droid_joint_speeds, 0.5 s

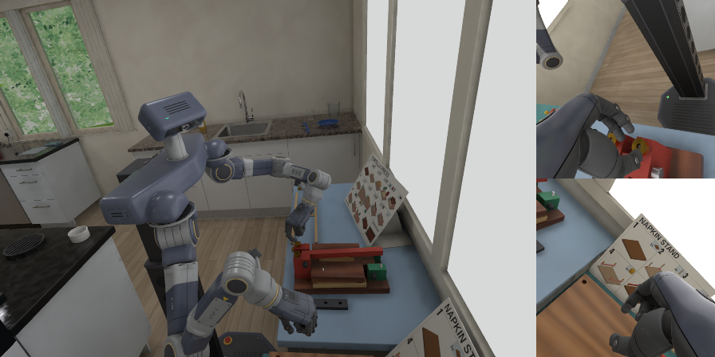R joints 73 45 -41 115 55 -105 -6, 414 -359 242, 0 0 -100, 99 17 0, 18, tips 15 24 125, 16 69 125, 7 44 74, -10 40 66, -22 39 59. L joints 37 72 -82 89 109 -96 -85, 379 94 172, 0 0 -100, 76 65 0, 23, tips 19 -29 124, 23 -67 125, 5 -65 124, -10 -43 56, -22 -42 51. Torso joints 659. Base. Camera 487 -847 887, -18 88 -43, 98 13 -13

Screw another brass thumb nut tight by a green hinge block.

[0.00, 0.00, 0.00, 0.00, 0.00, 0.00, 0.00, 0.82, 0.000, 0.000, 0.000, 0.000, 0.000, 0.000, 0.000, 0.000, 0.000, 0.000, 0.000, 0.000, 0.000, 0.000, 0.000, 0.00, 0.04, 0.01, 0.01, 0.04, 0.00, 0.02, 0.71, -0.005, 0.006, 0.001, 0.001, -0.003, 0.000, 0.002, -0.006, 0.001, 0.000, 0.002, 0.012, 0.001, 0.004, 0.008, -0.001, 0.000, 0.000, 0.000]
